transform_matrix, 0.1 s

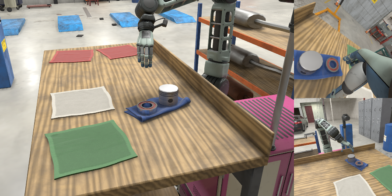R 640 76 1052, 1 0 -100, 30 95 0, 81, tips 13 -10 103, 18 89 104, 4 90 105, -11 90 102, -23 86 87. Camera 945 1111 1410, -25 -87 -44, -96 28 -1
matrix: -0.954 0.301 0.008 0.640 0.301 0.954 0.002 0.076 -0.007 0.005 -1.000 1.052; gripper: 0.081; thumb: 0.013 -0.010 0.103; index: 0.018 0.089 0.104; middle: 0.004 0.090 0.105; ring: -0.011 0.090 0.102; little: -0.023 0.086 0.087

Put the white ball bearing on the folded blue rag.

matrix: -0.954 0.300 0.006 0.640 0.300 0.954 0.000 0.074 -0.006 0.002 -1.000 1.053; thumb: 0.013 -0.011 0.103; little: -0.024 0.087 0.085
